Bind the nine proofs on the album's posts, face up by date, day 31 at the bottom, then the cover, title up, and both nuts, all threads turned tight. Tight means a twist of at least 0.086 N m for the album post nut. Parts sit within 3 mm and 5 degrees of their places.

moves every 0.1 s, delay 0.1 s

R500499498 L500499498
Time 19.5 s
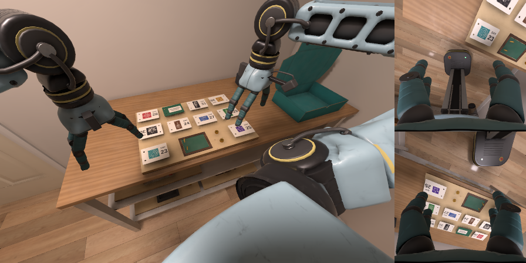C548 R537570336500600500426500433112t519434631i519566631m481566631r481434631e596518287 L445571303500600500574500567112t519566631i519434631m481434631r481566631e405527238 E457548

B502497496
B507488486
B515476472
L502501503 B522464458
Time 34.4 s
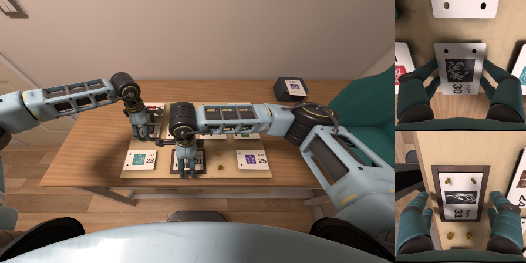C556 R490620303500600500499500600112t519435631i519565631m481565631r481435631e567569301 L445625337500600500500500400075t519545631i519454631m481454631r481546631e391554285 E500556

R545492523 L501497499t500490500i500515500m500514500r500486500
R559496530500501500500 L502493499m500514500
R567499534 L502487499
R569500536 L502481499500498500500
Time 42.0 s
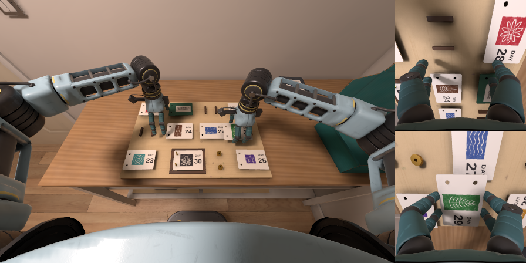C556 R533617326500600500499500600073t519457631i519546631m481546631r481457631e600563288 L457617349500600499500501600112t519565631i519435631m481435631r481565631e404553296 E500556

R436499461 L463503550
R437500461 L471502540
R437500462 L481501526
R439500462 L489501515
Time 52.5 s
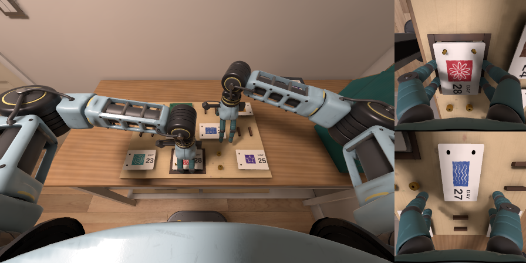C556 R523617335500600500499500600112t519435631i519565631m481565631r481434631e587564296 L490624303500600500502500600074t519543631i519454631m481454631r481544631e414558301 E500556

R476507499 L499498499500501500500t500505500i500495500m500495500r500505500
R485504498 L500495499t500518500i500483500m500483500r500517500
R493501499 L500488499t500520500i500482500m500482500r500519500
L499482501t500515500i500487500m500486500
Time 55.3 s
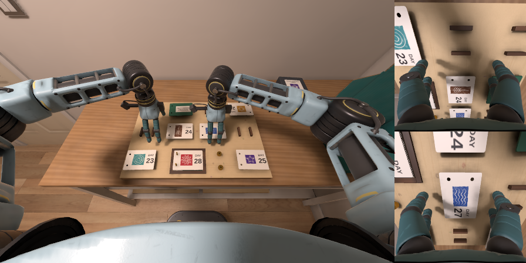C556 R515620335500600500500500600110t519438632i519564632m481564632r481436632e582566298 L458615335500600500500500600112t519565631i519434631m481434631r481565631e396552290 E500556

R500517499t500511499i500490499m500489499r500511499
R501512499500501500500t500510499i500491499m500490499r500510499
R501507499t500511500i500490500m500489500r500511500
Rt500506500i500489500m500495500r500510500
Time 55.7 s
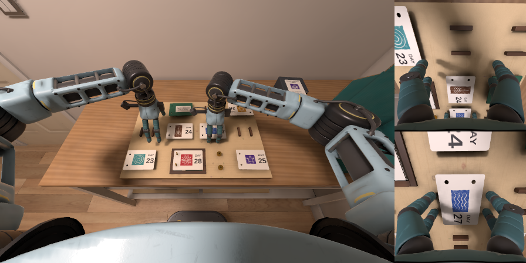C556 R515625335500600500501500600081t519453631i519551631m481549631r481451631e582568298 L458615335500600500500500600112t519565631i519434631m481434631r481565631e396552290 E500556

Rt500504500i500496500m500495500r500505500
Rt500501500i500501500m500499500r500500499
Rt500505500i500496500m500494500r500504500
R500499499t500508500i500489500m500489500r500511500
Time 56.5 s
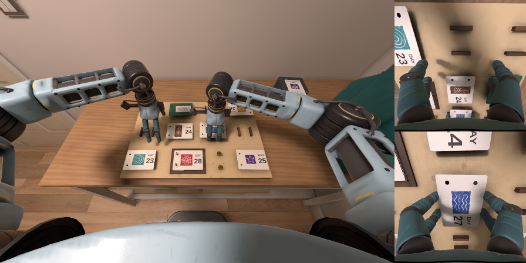C556 R515623335500600500501500600072t519457631i519546631m481545631r481456631e582567298 L458615335500600500500500600112t519565631i519434631m481434631r481565631e396552290 E500556

R494481488
R486484476
R476489461
R468493449
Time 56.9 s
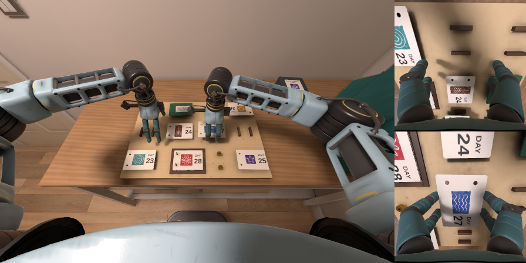C556 R511618329499600500501500600072t519457631i519546631m481545631r481456631e581566299 L458615335500600500500500600112t519565631i519434631m481434631r481565631e396552290 E500556

R464497442
R463499441500500500500
R468503448
R475505458
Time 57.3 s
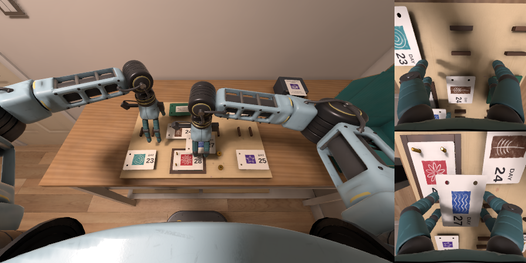C556 R499617310500600501501499600072t519457631i519546631m481545631r481456631e574568300 L458615335500600500500500600112t519565631i519434631m481434631r481565631e396552291 E500556

R483506472
R490505483
R496503491
hold
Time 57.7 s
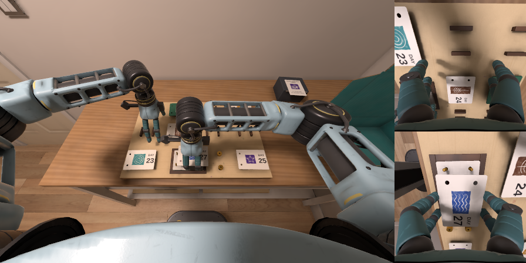C556 R494619303500600500501500600072t519457631i519546631m481545631r481456631e570569301 L458615335500600500500500600112t519565631i519434631m481434631r481565631e397552291 E500556

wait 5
R501500500
hold
hold
hold
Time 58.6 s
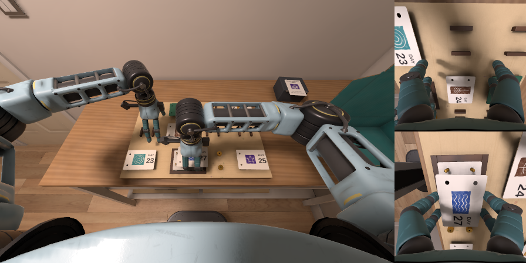C556 R494619303500600500501500600072t519457631i519546631m481545631r481456631e570569301 L458615335500600500500500600112t519565631i519434631m481434631r481565631e396552291 E500556

R501499499
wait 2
R495500498500499500500
R490501498500498500500
R488503498
R490503498500498500500
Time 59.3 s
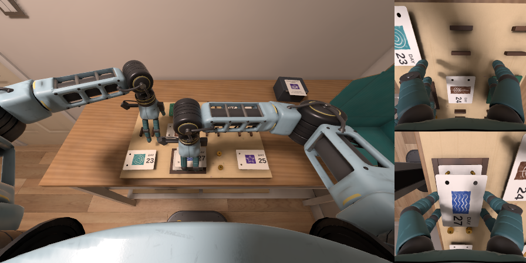C556 R492620303500600500500500600072t519457631i519546631m481545631r481456631e568569301 L458615335500600500500500600112t519565631i519434631m481434631r481565631e396552291 E500556

R495504498
R498504498
R501504499
R501505499
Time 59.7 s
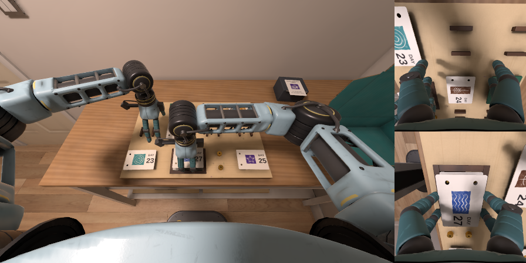C556 R490621303500600500498500600072t519457631i519546631m481545631r481456631e566570301 L458615335500600500500500600112t519565631i519434631m481434631r481565631e397552291 E500556

R501505499
R500506499
R500506499
R501505499
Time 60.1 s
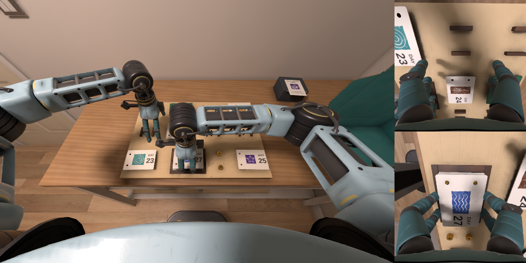C556 R490623303500600500498500600072t519457631i519546631m481545631r481456631e566571301 L458615335500600500500500600112t519565631i519434631m481434631r481565631e397552291 E500556

R501503499
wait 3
Rt500504500i500494500m500493500r500506500
R501500499500499500500t500499500i500499500m500499500r500499500
Rt500498500i500502500m500502500r500498500
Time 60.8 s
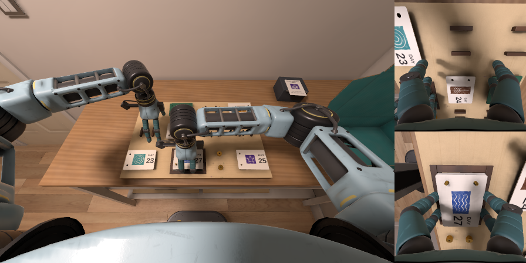C556 R490624303500600500498500600073t519457631i519546631m481545631r481456631e567571301 L458615335500600500500500600112t519565631i519434631m481434631r481565631e397552291 E500556

R501499499500500500500t500496500i500504500m500504500r500496500
R501498499t500489500i500511500m500511500r500490500
R501495499t500480500i500519500m500520500r500480500
R501488499t500485500i500515500m500516500r500483500
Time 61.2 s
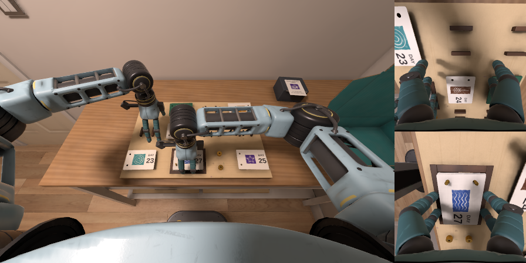C556 R490624303500600500498500600088t519449631i519553631m481552631r481449631e567571301 L458615335500600500500500600112t519565631i519434631m481434631r481565631e397552291 E500556

R502482501500502500500t500490500
R508481508500512500500
R517486517500525500500
R528492528500542500500e523502495
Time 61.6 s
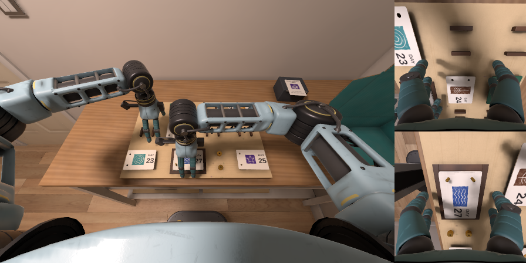C556 R491619304500600500505500600112t519435631i519565631m481565631r481435631e569569301 L458615335500600500500500600112t519565631i519434631m481434631r481565631e397552291 E500556

R537497537500554500500e529504492
R542499542501562499500e530504491
R544500545501565499500e530503490
R544500545501566499500
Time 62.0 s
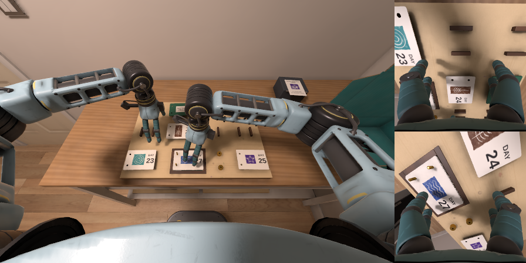C556 R503618316500600499562501578112t519435631i519565631m481566631r481435631e578570298 L458616335500600500500500600112t519565631i519434631m481434631r481565631e396552290 E500556

R544499545501566500500
R544499545500566500500
R544499545500565500500
R544500545500565499500
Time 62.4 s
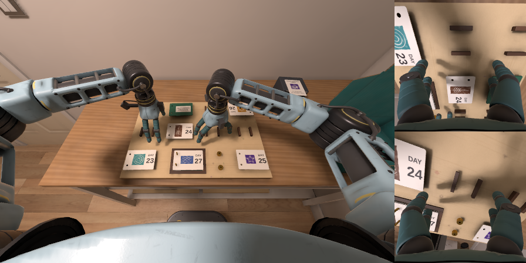C556 R518617332499600499599501512112t519435631i519565631m481566631r481435631e586570295 L458615335500600500500500600112t519565631i519434631m481434631r481565631e396552290 E500556

R544500545501565499500
R544499545501566499500
R544500545501566499500
R544501545501566499500
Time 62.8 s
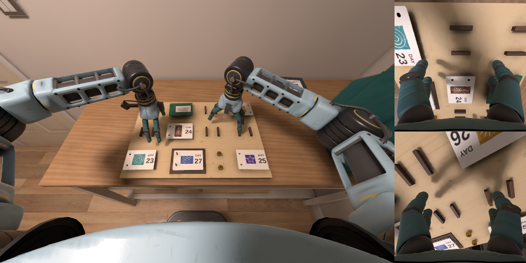C556 R533617347499600499580500440112t519435631i519565631m481566631r481435631e588569294 L458615335500600500500500600112t519565631i519434631m481434631r481565631e396552290 E500556

R542503544501564499500
R536503538501555499500
R529502529501544499500
R519501519501529499500
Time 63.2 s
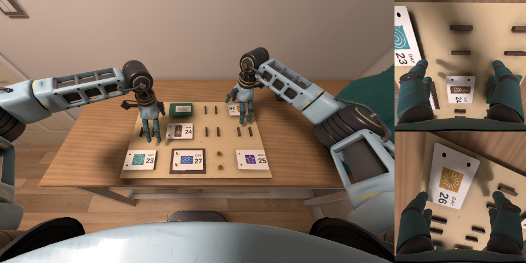C556 R547619362499600499521499402112t519435631i519565631m481566631r481435631e585568296 L458615335499600500500500600112t519565631i519434631m481434631r481565631e396552290 E500556

R511501511501518499500
hold
R501500501
hold
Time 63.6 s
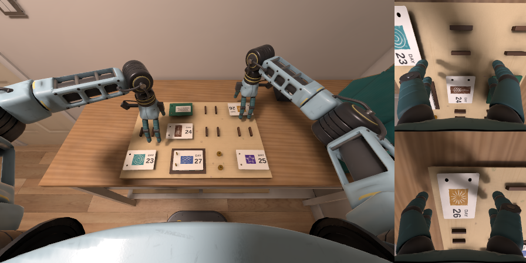C556 R551619366500600499500499400112t519435631i519565631m481566631r481435631e584568297 L458615335500600500500500600112t519565631i519434631m481434631r481565631e396552290 E500556

hold
hold
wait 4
R499507499t500511500i500488500m500488500r500512500
R498515500
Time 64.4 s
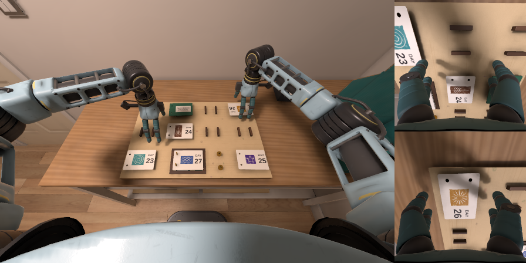C556 R551620366500600500500500400110t519437632i519563632m481564631r481437631e584568297 L458615335500600500500500600112t519565631i519434631m481434631r481565631e396552290 E500556

R498517500500499501500t500511500i500489500m500489500r500511500
R499513500t500510499i500490499m500490499r500510499
Rt500510500i500490500m500489500r500511500
R500503498501500500500t500504500i500499500m500499500r500501500
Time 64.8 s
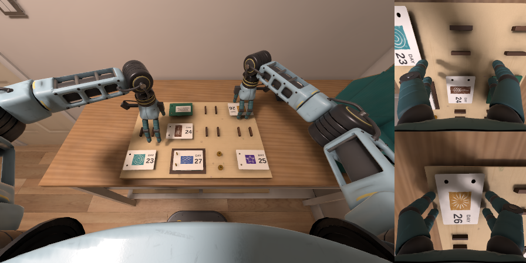C556 R550625366500600500501500400081t519452631i519549631m481549631r481451631e583570297 L458615335500600500500500600112t519565631i519434631m481434631r481565631e396552290 E500556

Rt500504500i500493500m500493500r500507500
Rt500504500i500496500m500496500r500504500
R500499499i500496500m500496500r500504500
Rt500501500i500499500m500499500r500501500
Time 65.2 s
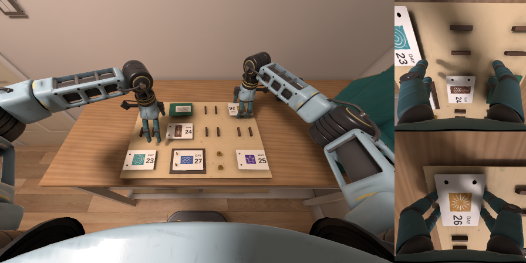C556 R550625366500600500501500400075t519455631i519546631m481546631r481454631e583570296 L458615335500600500500500600112t519565631i519434631m481434631r481565631e396552290 E500556

R500496499t500504500i500493500m500493500r500507500
R500493499t500507500i500487500m500487500r500512500
R500487499t500509500i500485500m500485500r500514500
R499482497500498500500
R493481490500488500500i500487500m500487500
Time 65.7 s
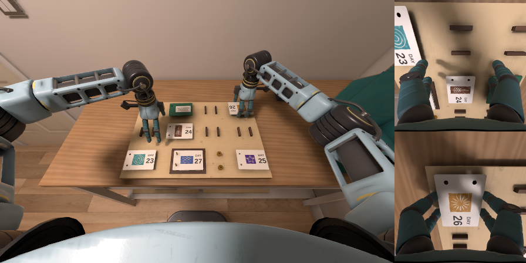C556 R550622366500600500501500400072t519456631i519544631m481544631r481456631e584569297 L458615335500600500500500600112t519565631i519434631m481434631r481565631e396552290 E500556

R485484481500476500500
R475489470500459500500
R467493461500446500500
R462497455499438500500
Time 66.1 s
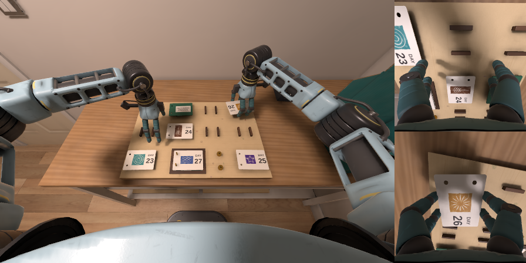C556 R545617360500600501531501405072t519456631i519544631m481544631r481456631e587568295 L458615335500600500500500600112t519565631i519434631m481434631r481565631e396552290 E500556

R460499452499435500500
R459500452499435500500
R459500452499435500500
R459500452499434500500
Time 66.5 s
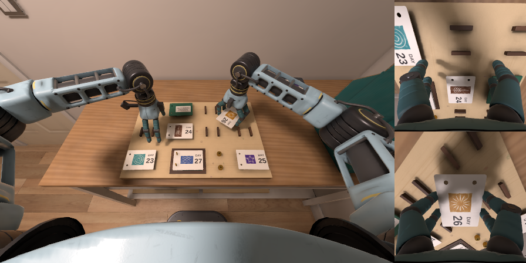C556 R531617345500600501587500451072t519456631i519544631m481544631r481456631e588569294 L458615335500600500500500600112t519565631i519434631m481434631r481565631e396552290 E500556

R459500452499434500500
R459500452499434500500
R459500452499435500500
R459500452499434501500
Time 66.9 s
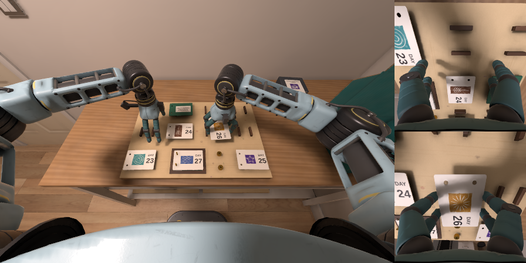C556 R517617329500600501597499525072t519456631i519544631m481544631r481456631e585569296 L458615335500600500500500600112t519565631i519434631m481434631r481565631e396552290 E500556

R460499453499434501500e477503508
R460499453499434501500
R461500454500436500500
R466503460500445500500
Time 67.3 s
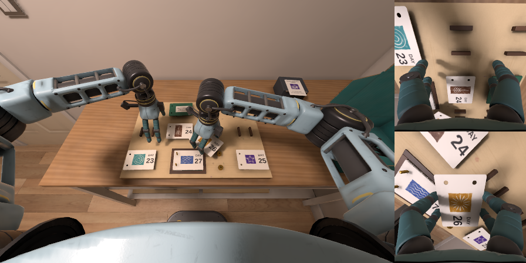C556 R504617314500600500552500585072t519456631i519544631m481544631r481456631e577570299 L458616335500600500500500600112t519565631i519434631m481434631r481565631e396552291 E500556

R473505468500457500500
R483506479499471500500
R490505487499483501500
R496503493499492501500
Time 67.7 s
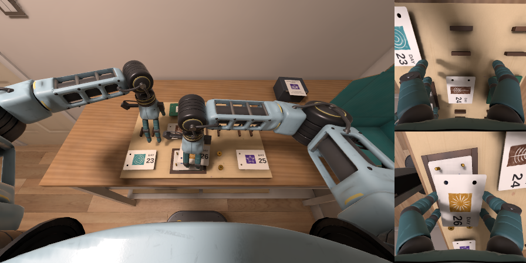C556 R495619304500600501505499600072t519456631i519544631m481544631r481456631e570570301 L458616335500600500500500600112t519565631i519434631m481434631r481565631e397552291 E500556

hold
hold
hold
hold
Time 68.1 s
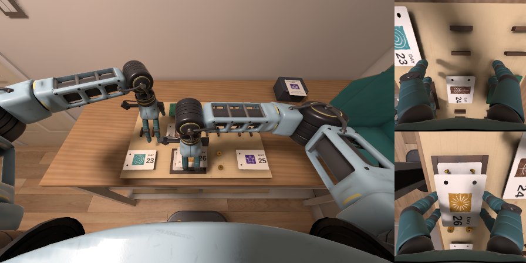C556 R494619303500600500501500600072t519456631i519544631m481544631r481456631e570570301 L458616335500600500500500600112t519565631i519434631m481434631r481565631e397552291 E500556

hold
hold
R501500500
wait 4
R501499499
hold
hold
R495501499501499500500
R490502498501498500500
